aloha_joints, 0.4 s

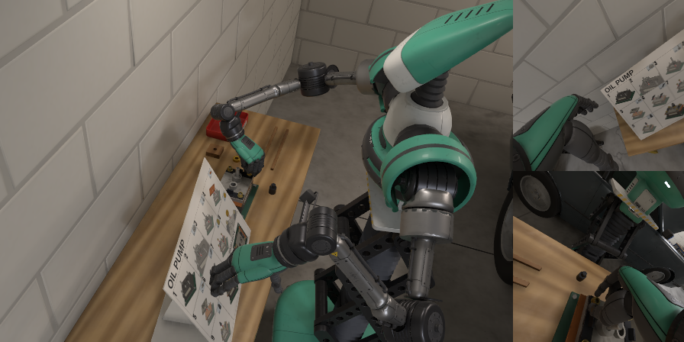R joints 60 33 -71 78 98 -103 -116, 404 -136 89, 0 0 -100, -94 35 0, 5, tips 17 33 124, 16 63 126, 6 44 72, -10 40 65, -21 39 59. L joints 2 57 41 118 66 -101 4, 373 466 342, 0 0 -100, -100 0 0, 96, tips 15 12 123, 21 -106 124, 4 -106 125, -13 -107 122, -28 -104 102. Torso joints 370. Base. Camera 390 1023 1132, 0 -74 -67, -99 -9 11
[0.029, 0.987, 0.716, 2.054, 1.154, -1.767, 0.068, 1.00, 0.015, 0.012, 0.123, 0.021, -0.106, 0.124, 0.004, -0.106, 0.125, -0.013, -0.107, 0.122, -0.028, -0.104, 0.102, 1.054, 0.570, -1.231, 1.357, 1.707, -1.802, -2.016, 0.05, 0.017, 0.033, 0.124, 0.016, 0.063, 0.126, 0.006, 0.044, 0.072, -0.010, 0.040, 0.065, -0.021, 0.039, 0.059, 0.370, 0.000, 0.000, 0.000]

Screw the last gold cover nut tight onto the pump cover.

[0.029, 0.986, 0.717, 2.055, 1.154, -1.767, 0.068, 1.00, 0.015, 0.012, 0.123, 0.021, -0.106, 0.124, 0.004, -0.106, 0.125, -0.013, -0.107, 0.122, -0.028, -0.104, 0.102, 1.022, 0.610, -1.192, 1.393, 1.725, -1.730, -1.880, 0.00, 0.016, 0.050, 0.118, 0.018, 0.043, 0.119, 0.006, 0.044, 0.072, -0.010, 0.040, 0.064, -0.021, 0.039, 0.057, 0.370, 0.000, 0.000, 0.000]
